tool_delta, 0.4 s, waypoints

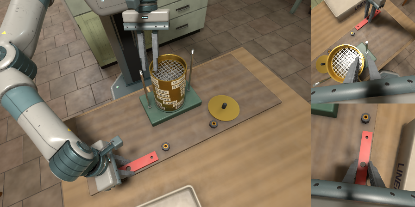R -160 612 117, 24 96 10, 41 0 -91, 33. L -60 406 402, -5 92 -38, -99 0 13, 26. Base. Camera 644, -9 84 53, 99 10 0

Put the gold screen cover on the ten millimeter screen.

R500501500500499500467 L517473472499499500515 B499500500
